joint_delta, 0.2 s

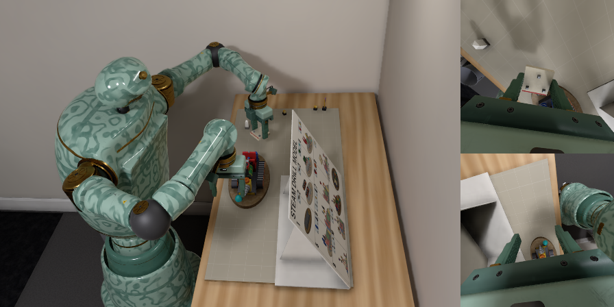R joints 119 30 -86 107 -114 120 -62, 454 -97 209, 0 0 -100, -98 -18 0, 70. L joints 97 75 -83 123 127 -113 -44, 423 343 86, 0 0 -100, 79 -62 0, 51. Torso joints 233. Base. Camera 835 -980 1152, -29 71 -64, 95 30 -10

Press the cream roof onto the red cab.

R501500498500500501499500 L527463490516522486651490 B500500500
